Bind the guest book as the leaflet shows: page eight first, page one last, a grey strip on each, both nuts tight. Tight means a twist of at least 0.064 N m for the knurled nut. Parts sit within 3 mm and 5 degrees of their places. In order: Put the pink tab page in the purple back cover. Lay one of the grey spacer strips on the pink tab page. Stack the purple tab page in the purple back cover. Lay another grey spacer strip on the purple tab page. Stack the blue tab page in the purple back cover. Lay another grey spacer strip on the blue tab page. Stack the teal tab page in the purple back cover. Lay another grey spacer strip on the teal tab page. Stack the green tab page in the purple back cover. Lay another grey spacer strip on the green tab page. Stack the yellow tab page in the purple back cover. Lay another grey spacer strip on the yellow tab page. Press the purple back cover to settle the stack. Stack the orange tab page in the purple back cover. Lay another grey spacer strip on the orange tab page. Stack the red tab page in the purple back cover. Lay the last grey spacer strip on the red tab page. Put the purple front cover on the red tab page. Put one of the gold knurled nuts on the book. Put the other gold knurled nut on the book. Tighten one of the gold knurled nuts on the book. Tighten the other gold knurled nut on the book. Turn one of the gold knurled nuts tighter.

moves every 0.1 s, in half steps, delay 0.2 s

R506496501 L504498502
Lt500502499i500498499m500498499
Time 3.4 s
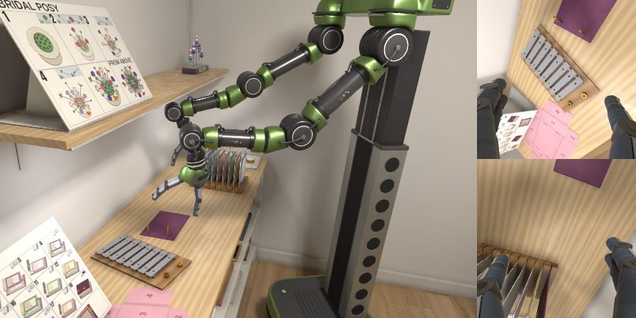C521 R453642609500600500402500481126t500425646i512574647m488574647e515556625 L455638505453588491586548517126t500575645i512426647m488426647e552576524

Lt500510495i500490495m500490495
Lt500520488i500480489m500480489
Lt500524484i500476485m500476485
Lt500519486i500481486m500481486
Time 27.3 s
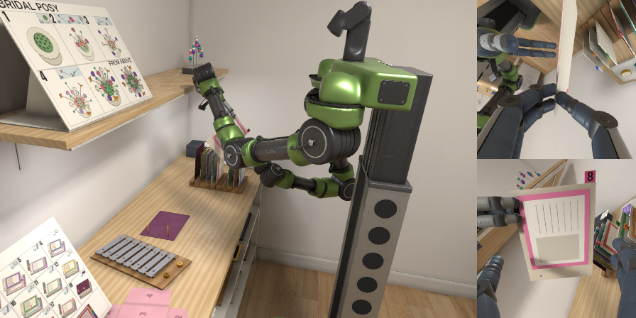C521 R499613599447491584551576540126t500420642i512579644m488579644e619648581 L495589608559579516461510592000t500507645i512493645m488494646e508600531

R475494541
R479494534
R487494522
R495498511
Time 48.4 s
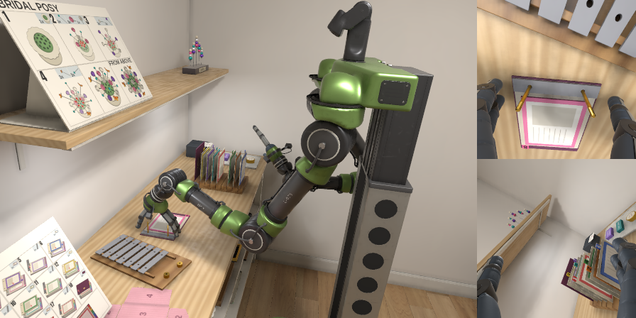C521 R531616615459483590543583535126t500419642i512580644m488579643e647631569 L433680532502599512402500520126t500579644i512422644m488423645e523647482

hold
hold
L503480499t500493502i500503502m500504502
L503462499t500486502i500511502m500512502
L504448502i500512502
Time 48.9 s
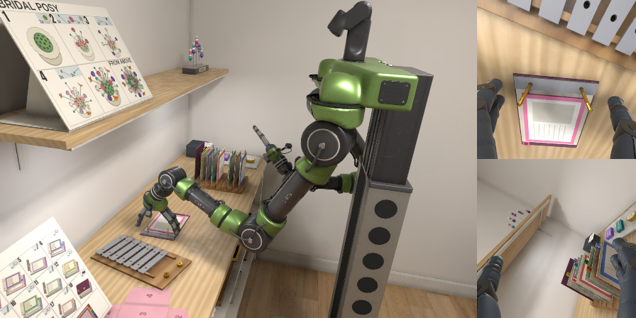C521 R531616615459483590543583535126t500419642i512580644m488579643e647631569 L433679532502599512402500520126t500579644i512422644m488423645e522646482

L505446507503500499500t500488500i500511501m500512501
L508450520508502497500t500489500i500512500m500511500
L513452533513502497500t500489500i500511500m500511500
L515458546516502495500t500489500i500511500m500511500
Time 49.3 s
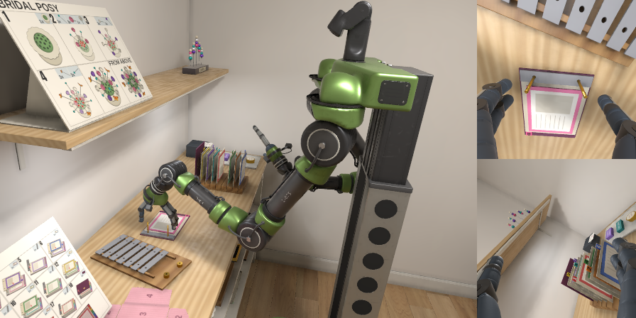C521 R531616615459483590543583535126t500419642i512580644m488579643e647631569 L434672533502599512402500520112t500564646i512435647m488435647e521646483

L518464554518502495500t500489500i500511500m500511500
L522472560523504494500t500489500i500511500m500511500
L523478565525504495500t500489500i500511500m500511500
L524482568528504494500t500489500i500511500m500511500
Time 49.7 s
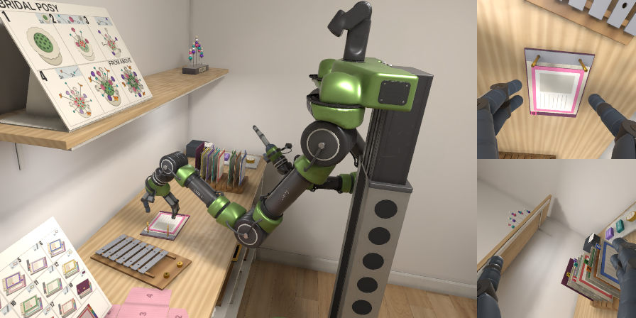C521 R531616615459483590543583535126t500419642i512580644m488579643e647631569 L436665540505598520402500521085t500551646i512448647m488449647e519644485

L523484570528504494500t500489500i500512500m500512500
L523488570529504492500t500488500i500512500m500512500
L522490569528504494500t500487500i500512500m500512500
L523492567528504494500t500487500i500512500m500512500
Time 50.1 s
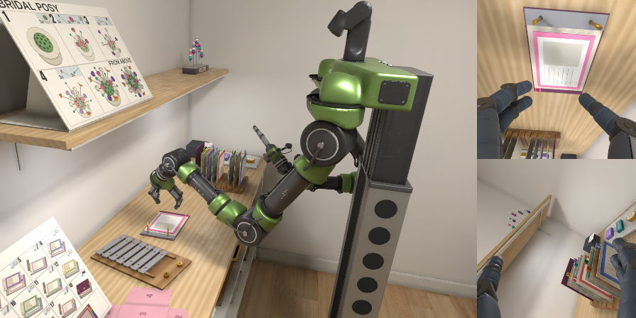C521 R531616615459483590543583535126t500419642i512580644m488579643e647631569 L439661551509593535403500523059t500537646i512461647m488462647e519644487

L523492567528504494500t500494500i500513500m500513500
L523492567528504494500t500494500i500506500m500506500
L523492567528504494500i500506500m500506500
L523492567528504494500t500495499i500503499m500503499
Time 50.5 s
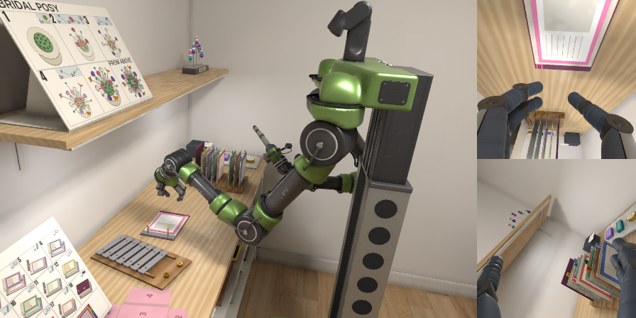C521 R531616615459483590543583535126t500419642i512580644m488579643e647631569 L443660564513586549403500526030t500523646i512476647m488476647e520644488

L523492567529504492500t500491497i500507498m500507498
L523492567529504492500t500499500i500502500m500501500
L523494565528504494500
L523494565528502494500t500504501
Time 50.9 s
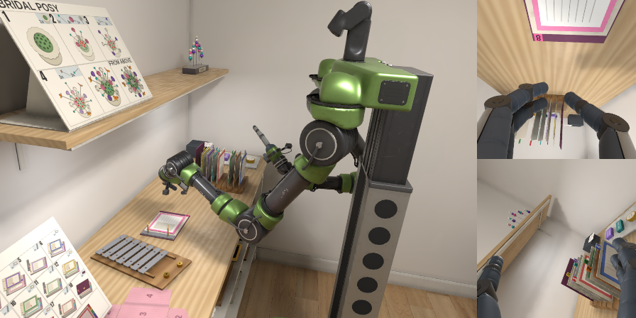C521 R531616615459483590543583535126t500419642i512580644m488579643e647631569 L447659576518577561404500528019t500518645i512482646m488482646e521643490

L525492566528502494500m500499500
L526492569528502494500
L526492569528502494500
L526492569528502494500
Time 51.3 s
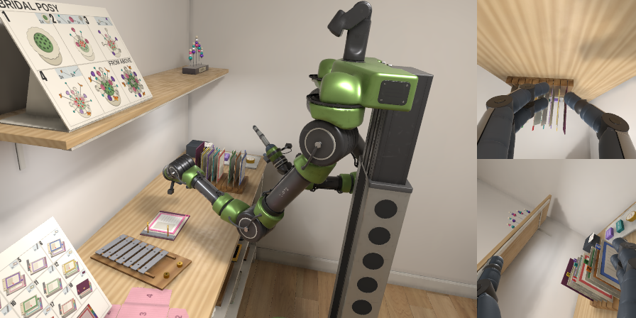C521 R531616615459483590543583535126t500419642i512580644m488579643e647631569 L451658588522565572405500530020t500519645i512482647m488482647e521643491

L526492569529502492500
L526490569529502492500
L531490569529502492500
L531488569528500494500
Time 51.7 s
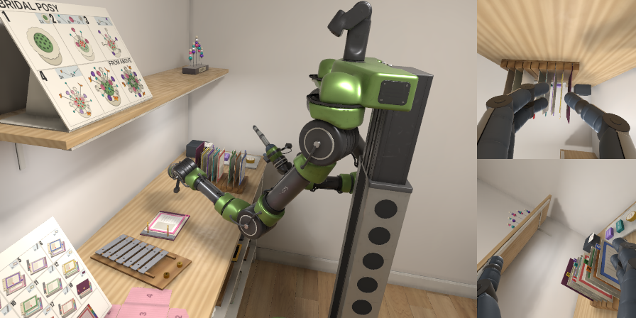C521 R531616615459483590543583535126t500419642i512580644m488579643e647631569 L455656600526552581405499531020t500519645i512482647m488482647e522642494

L532488570528500494500
L531488569526498493500
L531488567524498492500
L528488561521498493500
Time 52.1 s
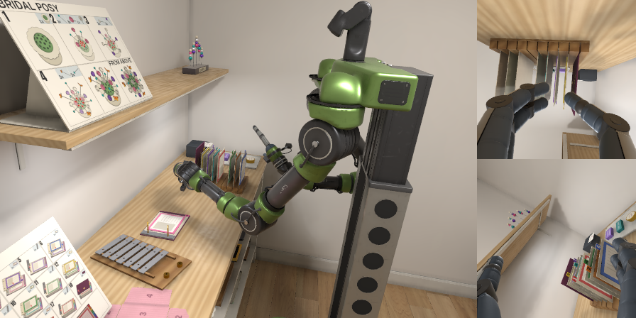C521 R531616615459483590543583535126t500419642i512580644m488579643e647631569 L460654612529537588405498532020t500519645i512482647m488482647e523641498

L527488554519498494500
L523488543516498495500
L521488535513498495500
L513492522
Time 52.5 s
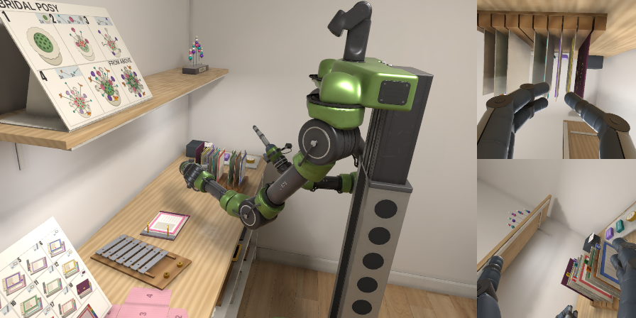C521 R531616615459483590543583535126t500419642i512580644m488579643e647631569 L464652624529524593405498531020t500519645i512482647m488482647e523639503

hold
L504498502
hold
hold
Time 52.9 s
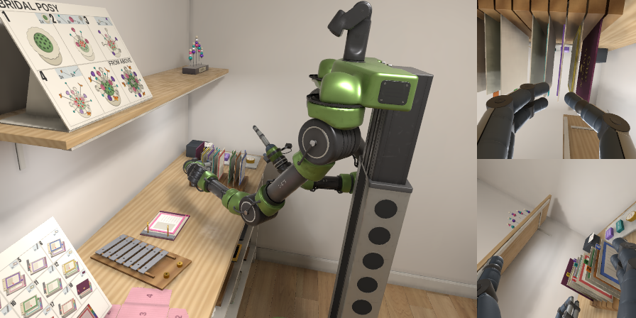C521 R531616615459483590543583535126t500419642i512580644m488579643e647631569 L467651629529518594405498530020t500519645i512482647m488482647e523638505

hold
hold
L503496495
hold
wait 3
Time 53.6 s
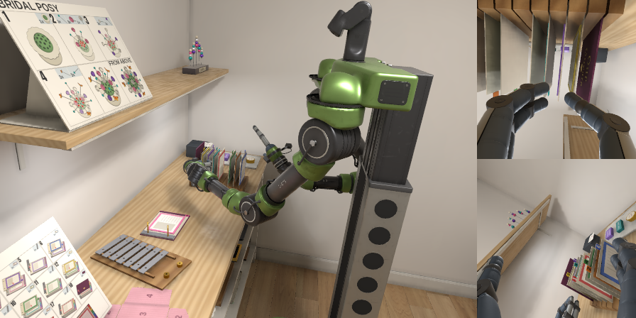C521 R531616615459483590543583535126t500419642i512580644m488579643e647631569 L467651629529518594405498530020t500519645i512482647m488482647e524638505

L505494516t500495500i500505500m500505500
L509488536502498501500
L514486549t500495500m500505500
L512488548t500494498i500505498m500504498
L511492541t500499500i500501500m500501500
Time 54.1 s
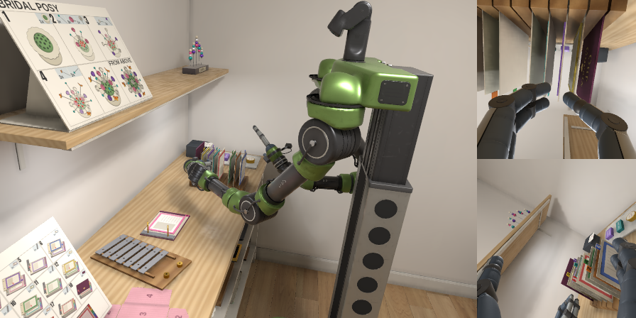C521 R531616615459483590543583535126t500419642i512580644m488579643e647631569 L467650631529518594404498530014t500516645i512485647m488485647e523637506

L508494533
L507496526
L507498521
L505498513
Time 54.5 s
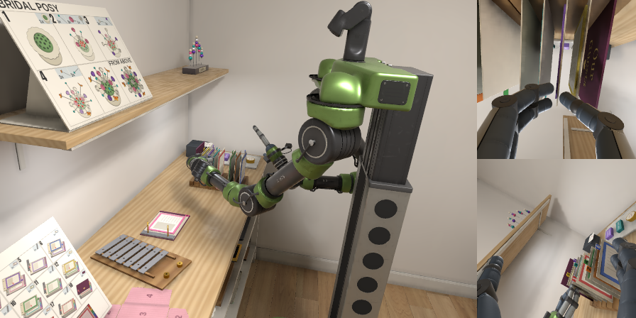C521 R531616615459483590543583535126t500419642i512580644m488579643e647631569 L469649639528517594404498529008t500513645i512488646m488487646e522633512

hold
hold
hold
Lm500498501
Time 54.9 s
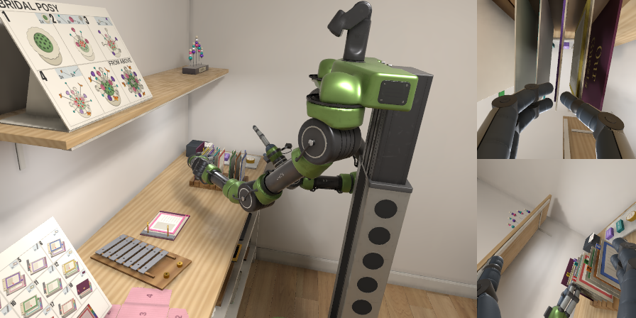C521 R531616615459483590543583535126t500419642i512580644m488579643e647631569 L469649642528517594404498529009t500514645i512487647m488488646e522631514

Lt500496500i500505500m500502501
Lt500495500m500503501
Lt500495500i500506500m500504500
Lt500495500i500506500m500505500
Lt500496498i500504498m500504498
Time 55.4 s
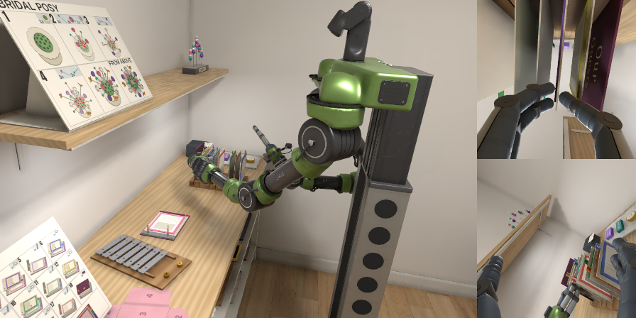C521 R531616615459483590543583535126t500419642i512580644m488579643e647631569 L470649642528517594404498529004t500511645i512490647m488490647e522631514

Lt500486493i500510495m500511495
Lt500478486i500516490m500518490
Lt500476485i500517490m500520489
Lt500476486
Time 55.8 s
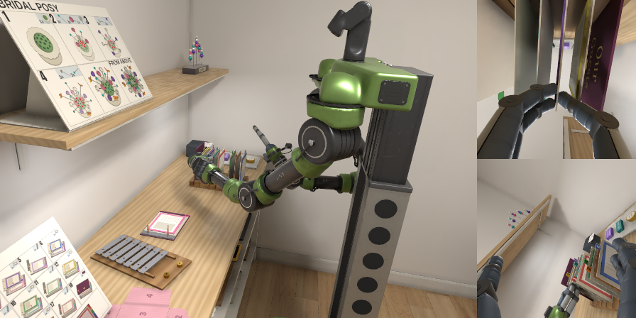C521 R531616615459483590543583535126t500419642i512580644m488579643e647631569 L470649642528517594404498529000t500509645i512494646m488492647e522631515

L501490498i500515493m500520490
L501482498
L500470496
L499464488
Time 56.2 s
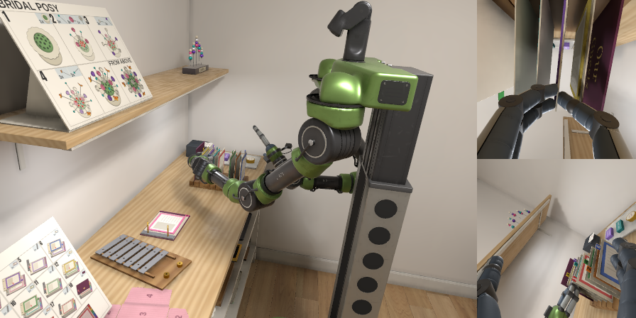C521 R531616615459483590543583535126t500419642i512580644m488579643e647631569 L470648642528518594404498529000t500508644i512495645m488493646e522631515

L495454469
L490448448
L485448419
L481454399
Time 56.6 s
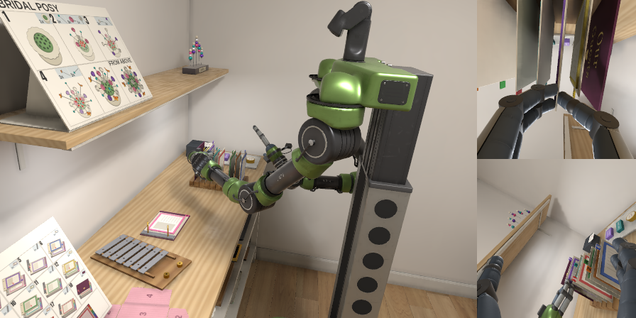C521 R531616615459483590543583535126t500419642i512580644m488579643e647631569 L469642640528518594404498529000t500507644i512495645m488493646e522632513

R502498496 L479458385
L480458383
L484456389498504504500
L490452399493508505500
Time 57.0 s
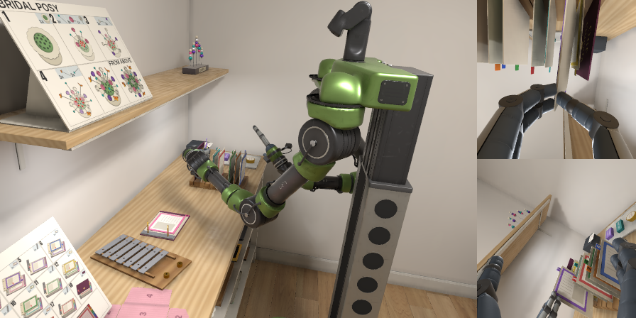C521 R531616615459483590543583535126t500419642i512580644m488579643e647631569 L466635623528518594404498528000t500507644i512495646m488493646e524639503

L505444422486518511500
L520436447479526514500
L532430476478534518500
L541428494475536519500
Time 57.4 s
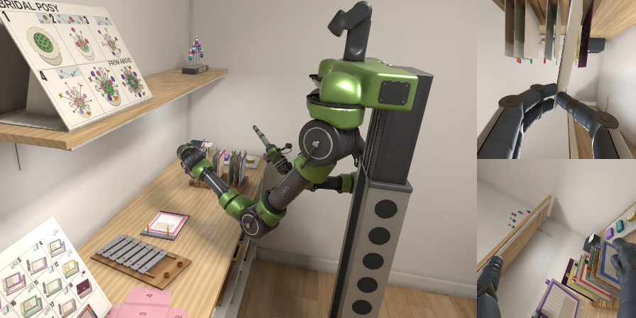C521 R531616615459483590543583535126t500419642i512580644m488579643e647631569 L464627607532524592406496534000t500507644i512494646m488493646e524643495

L547430510474536521500
L552432521474536521500
L555436529475536519500
L556438532475536519500
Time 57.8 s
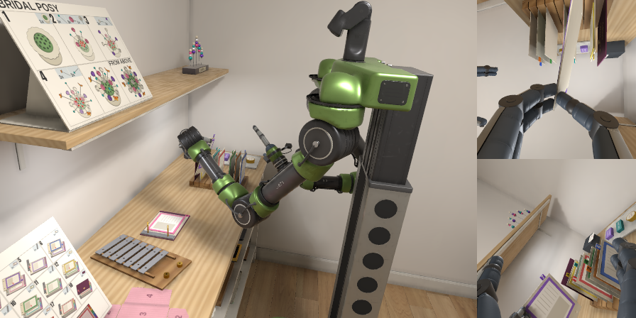C521 R531616615459483590543583535126t500419642i512580644m488579643e647631569 L471616606546541579415492553000t500507644i512494646m488493646e517637500

L555440529475536519500
R498498495 L555440525474536521500
R475498483500496496500 L553442515472534520500
R447496472500494491500 L548442506471532519500
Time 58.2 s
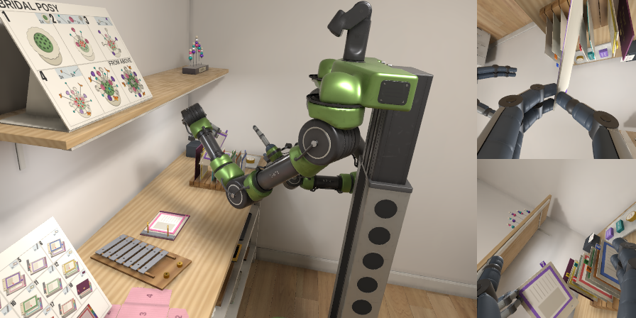C521 R531616615459483590543583535126t500419642i512580644m488579643e647631569 L480606611555557561429493570000t500507644i512494646m488493646e512626512

R418494455502490487500 L546444498469532518500
R399492443501488485500 L542444492469532518500
R392488435499488484500 L542446487469532518500
R393484433499488484500 L541446485471530517500
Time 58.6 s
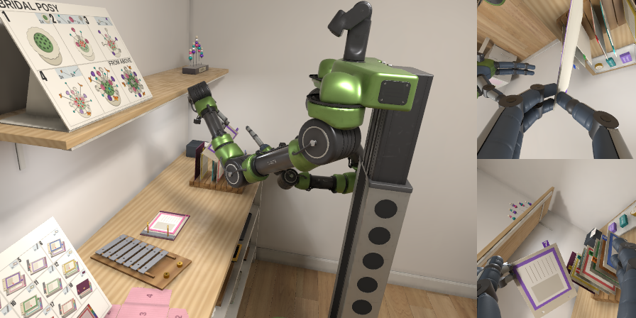C521 R521615610455485588546581537126t500419642i512580644m488579643e642635576 L489597612558572539445499583000t500507644i512494646m488493646e509613523

R410482439500490487500 L536452486475524514500
R430484452499490488500 L530462488480520513500
R460490469 L520476492487512507500
R481494484
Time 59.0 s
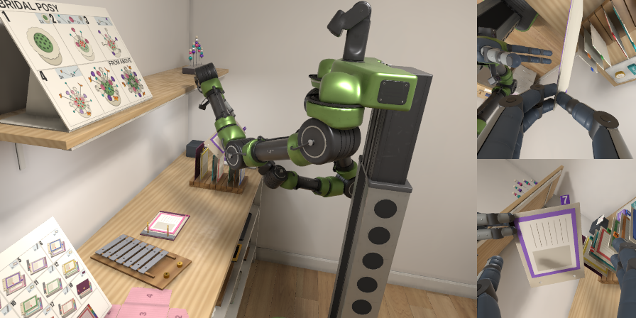C521 R504613600449490585550577539126t500419642i512580644m488579643e625645582 L495589610555582517459509591000t500507644i512494646m488493646e509601532

hold
L502498496
hold
hold
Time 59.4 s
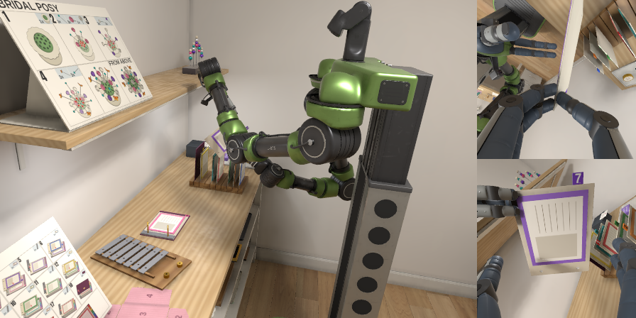C521 R500613597447492584551576540126t500419642i512580644m488579643e619648582 L496587609554584511462512592000t500507644i512494646m488493646e510596534

hold
L502500496
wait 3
R491500513505506503500
R479500530508510506500
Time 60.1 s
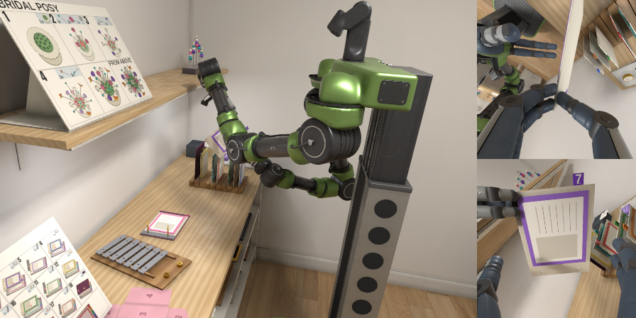C521 R500613597447492584551576540126t500419642i512580644m488579643e619648582 L496588609554584511462512592000t500507644i512494646m488493646e510597534

R471500541508510506500
R471498541506508505500 Lt500478487i500517492m500520489
R477496538
R481494533
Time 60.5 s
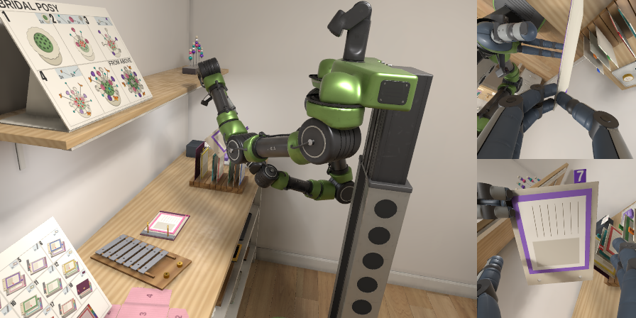C521 R496613602451487586551576540126t500419642i512580644m488579643e616650577 L496588609554584511462512592000t500507644i512494646m488493646e510597534

R485492530
R487494527
R491496518
hold
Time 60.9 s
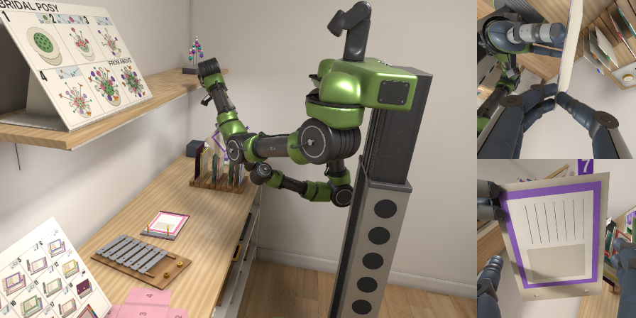C521 R493612609452486587551576540126t500419642i512580644m488579643e613651573 L496587609554584511462512592000t500507644i512494646m488493646e510597534

hold
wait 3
R502496496
R501496494
hold
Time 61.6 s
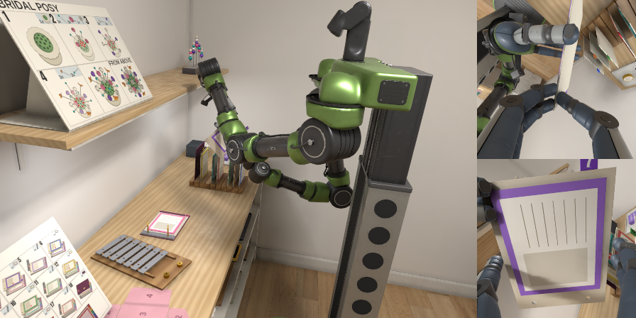C521 R492612611452486587551576540126t500419642i512580644m488579643e611652571 L496587609554584511462512592000t500507644i512494646m488493646e510597534

hold
hold
Rt500506503i500495503m500497502
Rt500512503i500488503m500489503
Ri500491503m500489503
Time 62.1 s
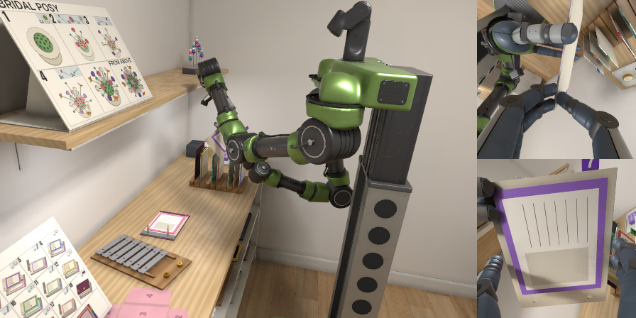C521 R491611610452486587551576540126t500419643i512580644m488579643e611652571 L496588609554584511462512592000t500507644i512494646m488493646e510597534

Rt500504501i500496501
Rt500503502i500497502m500497502
Rt500507504i500494503m500495503
Rt500509504i500493503m500494503
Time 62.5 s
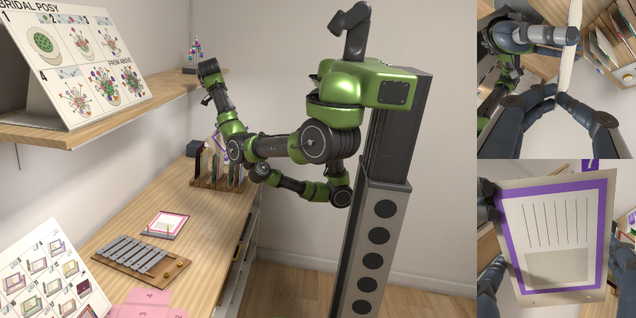C521 R491611610452486587551576540126t500426644i512573646m488572645e611652571 L496587609554584511462512592000t500507644i512494646m488493646e510597534

hold
Rt500508502
hold
Ri500493502
hold
Lt500483491i500513494m500515493
R502496496 L500496496t500494497i500504498m500505498
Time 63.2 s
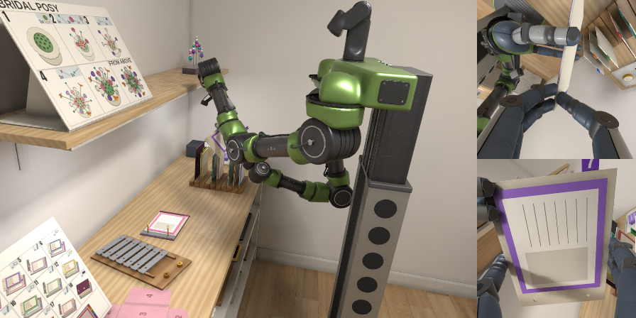C521 R491611610452486587551576540126t500427645i512573647m488573646e611652571 L496587609554584511462512592000t500507644i512495646m488493646e510597534

R500494496 L497492492t500501500i500499500m500499500
L486474484t500502500i500498500m500498500
R498500495498500499500 L472458471499498502500t500503500i500497500m500497500
R489516486491498496500 L456460449500488504500t500503500i500496500m500496500
R476536477480496490500 L447476431503478508500t500512500i500487500m500488500
R463554466470496485500 L440498414504466511500t500520500i500479500m500480500
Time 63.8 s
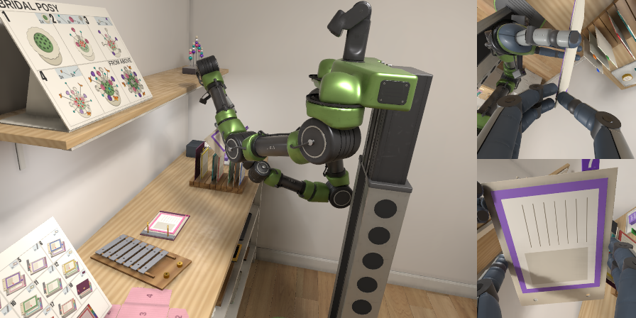C521 R491611610452486587551576540126t500427645i512573647m488573646e611652571 L494584607554584511462512592001t500510645i512492646m488491646e508595534

R453566459462494481500 L436510404505458512500t500526500i500473500m500475500
R449570455460494478500 L436518399505454512500t500528500i500471500m500472500
R450570453458494477500 L436522399505454513500t500528500i500471500m500472500
R452566454459494475500 L440524401503454513500t500528500i500472500m500471500
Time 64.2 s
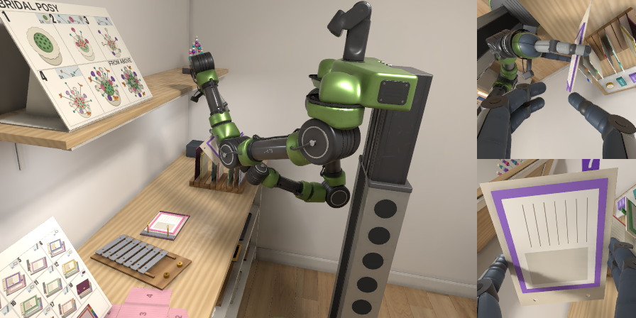C521 R486619606450502587556577530126t500427645i512573647m488573646e606653574 L484582595546586521447508584038t500529645i512473646m488473646e503600527

R452564454459494475500 L440526401503452513500t500526501i500473500m500472500
R451560455459494475500 L443530400504452511500t500524498i500475497m500475497
R452560454459494475500 L443532398502452510500i500484497
R451558455457494474500 L443536398500452509500
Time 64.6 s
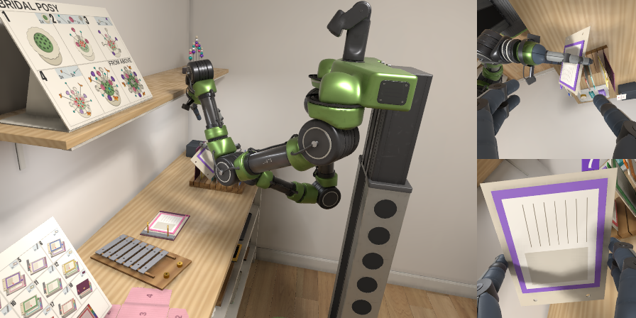C521 R477632598450529581566574514126t500427645i512573647m488573646e597655574 L473586579532588535425501566108t500564646i512438647m488438647e501611517

R452556456458494472500 L444540396498452508500
R452552456460494473500 L449546396497452505500m500499500
R452552456460494473500 L454554395496452504500
R452550456460494473500 L461562398493452501500
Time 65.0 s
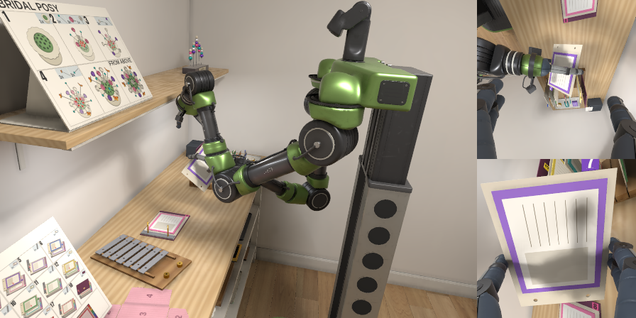C521 R468643591454555569576565499126t500427645i512573647m488573646e585656571 L462593562516589543409496542126t500578644i512423645m488423644e501620507

R452548456460496473500 L468568399490452497500
R451546455461496471500 L474574404489452495500
R451546455461496471500 L478578409488452492500
R451544455461496470500 L482584415488454492500
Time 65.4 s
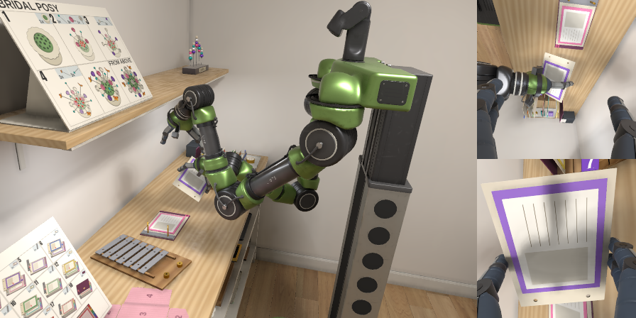C521 R460652583462576553585550488126t500427645i512573647m488573646e573656568 L454603545503590543401496515126t500579644i512423644m488422645e504630497

R452544454461496470500 L482586420487454491500
R450542453461496470500 L482590424487454491500
R450540453461496471500 L483592427487452491500
R452538454462496472500 L482594428487452491500
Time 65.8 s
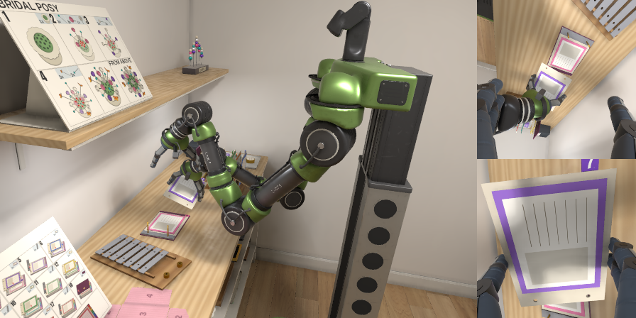C521 R452661575477591533593531480126t500427645i512573647m488573646e558653566 L450617530496593537401501488126t500579644i512423644m488422645e510638489

R454536457464496473500 L483594431487454491500
R461532463470496476500 L483594431487454491500
R470524471474498480500t500508503m500495501 L483596431487454491500
R482514482 L484596434487454491500
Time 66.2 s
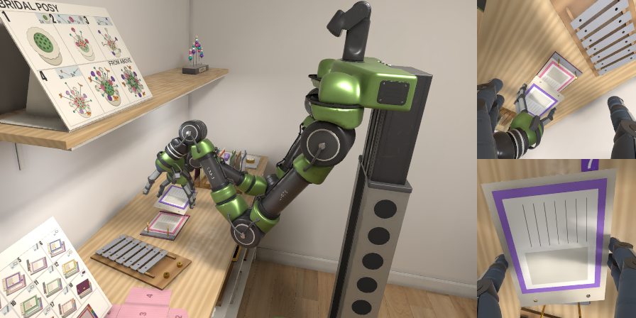C521 R444668566493599511597510478126t500427645i512573647m488573646e544648566 L447633517492596528408504461126t500579644i512423644m488422645e518644483

L486598435485454490500
R501500498498498499500 L486596435486454493500
L486596435486452493500
L486596435486454493500
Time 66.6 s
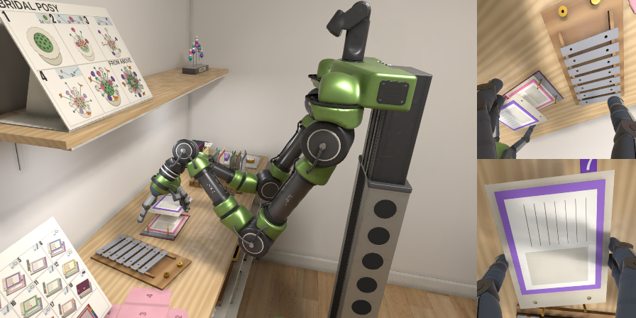C521 R439672562501600500598499478126t500427646i512573647m488573646e537645566 L443650506492598519422505437126t500579644i512423644m488422645e524648478

L485594437486456493500
L487580445487462494500
L493564456491468496500
L498538472495480497500
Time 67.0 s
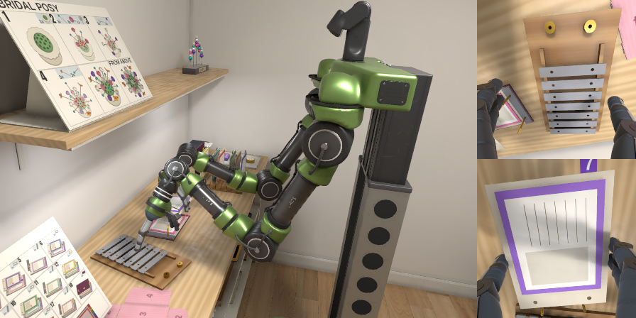C521 R440672562502600500598498479126t500427646i512573647m488573646e537645566 L441666494493599509442503418126t500579644i512423644m488422645e527649475

hold
R503498499
hold
hold
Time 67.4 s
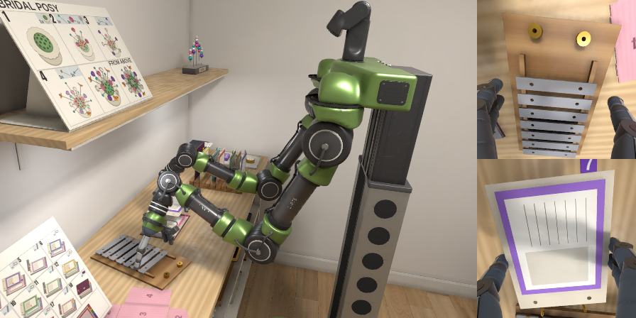C521 R440672562502600500598498479126t500427646i512573647m488573646e537645566 L439675488494600504455501411126t500579644i512423644m488422645e527650474

hold
hold
R503498504 L501498503
hold
L501498503
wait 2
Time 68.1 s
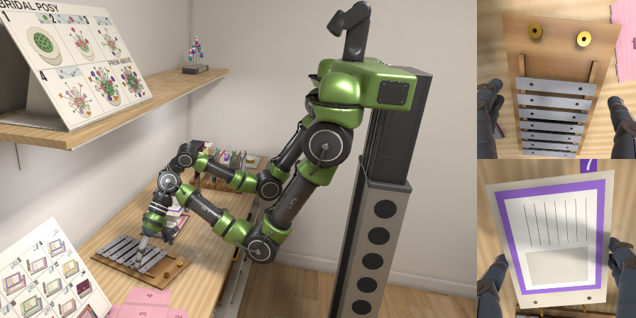C521 R440672563502600500598498479126t500427646i512573647m488573646e537645566 L439675488494600504455500411126t500579644i512423644m488422645e527650474

R497500479502502501500 L502498501
R492500454504502500500
R488500434506502501500
R487500431507500499500
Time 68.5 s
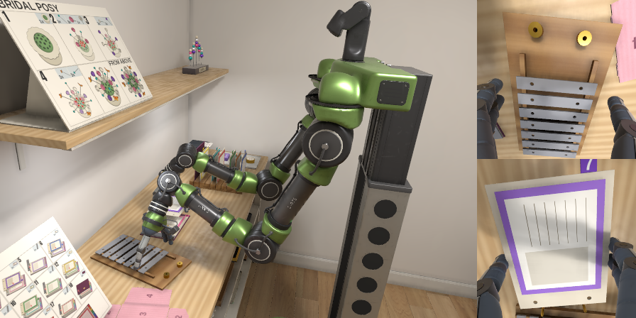C521 R439672561501600500598499478126t500427646i512573647m488573646e537645566 L439675489494600504455500411126t500579644i512423644m488422645e527650474

R490504444506500501500
R493508461
R497510479502500501500
hold
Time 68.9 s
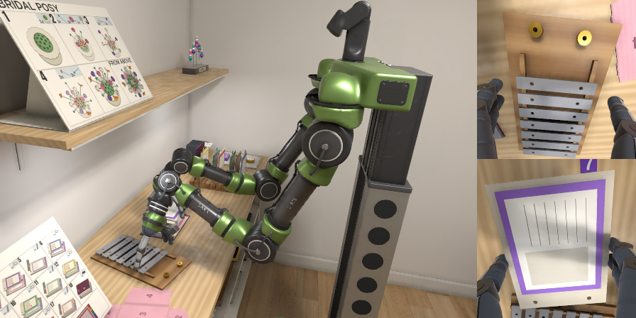C521 R437673551502600504598499478126t500428646i512573647m488573646e534643561 L439675489494600504455500411126t500579644i512423644m488422645e527650474

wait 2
R502500501
R504502502
R504506502
R504508500
